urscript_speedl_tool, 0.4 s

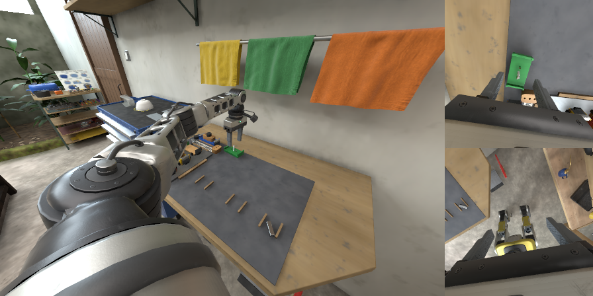R 255 147 -38, 0 100 0, 56 0 -83, 110. L 59 356 623, 0 100 0, -70 0 -72, 62. Base. Head 56 32. Camera 429, 0 54 84, 100 0 0

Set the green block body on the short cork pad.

speedl(in_tool([0.000, 0.000, 0.000, 0.00, 0.00, 0.00]), a=5) # right
rq_move(0) # right
speedl(in_tool([-0.002, 0.000, 0.031, 0.00, 0.00, 0.00]), a=5) # left
rq_move(111) # left
set_base([0.000, 0.000, 0.000])
set_head([0.00, 0.00])
